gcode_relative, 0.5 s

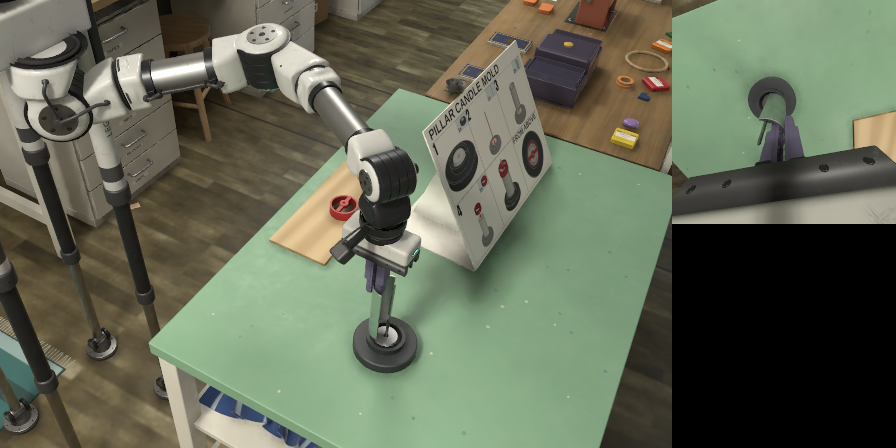R 833 68 141, 0 1 -100, -100 0 0, 5. Camera 1141 -587 935, -37 63 -68, 84 53 3

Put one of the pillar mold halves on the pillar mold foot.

G91 G1 X2.4 Y0.2 Z-6.2 A0.0 B0.0 C0.0 S0.1
